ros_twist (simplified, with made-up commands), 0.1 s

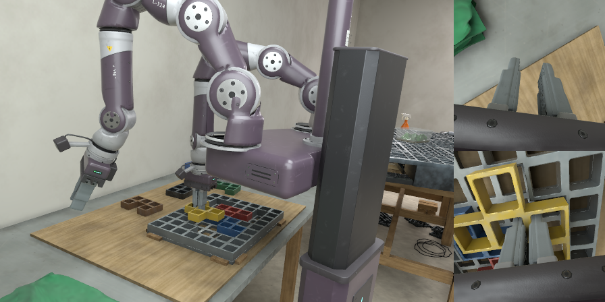R 334 -11 71, -2 -1 -100, 98 20 -2, 8. L 349 384 184, 35 24 -91, 87 -44 22, 25. Base. Camera -408 768 496, 62 -75 -21, -76 -65 8

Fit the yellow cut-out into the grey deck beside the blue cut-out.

right_twist: {linear: {x: 0.015, y: -0.006, z: -0.019}, angular: {x: 0.00, y: 0.00, z: 0.00}}
right_gripper: {position: 0.000}
left_twist: {linear: {x: 0.000, y: 0.000, z: 0.000}, angular: {x: 0.00, y: 0.00, z: 0.00}}
left_gripper: {position: 0.025}
cmd_vel: {linear: {x: 0.000, y: 0.000}, angular: {z: 0.00}}
